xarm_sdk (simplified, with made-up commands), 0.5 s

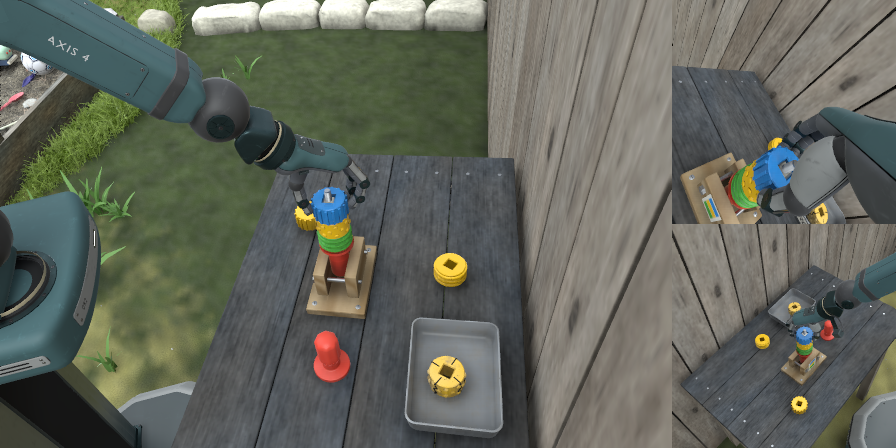R 532 26 974, 0 0 -100, 100 2 0, 48, tips 15 15 124, 21 78 126, 4 79 125. Camera 481 -560 1533, 7 69 -72, 97 -22 -12
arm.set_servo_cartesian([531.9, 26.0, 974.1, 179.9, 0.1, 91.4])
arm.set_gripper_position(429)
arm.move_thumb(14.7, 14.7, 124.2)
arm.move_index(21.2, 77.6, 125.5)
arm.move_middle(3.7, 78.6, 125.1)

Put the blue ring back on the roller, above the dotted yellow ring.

arm.set_servo_cartesian([531.5, 26.0, 973.2, 180.0, 0.2, 91.4])
arm.set_gripper_position(545)
arm.move_thumb(14.7, 8.3, 124.3)
arm.move_index(21.5, 85.3, 125.6)
arm.move_middle(3.6, 84.9, 125.2)
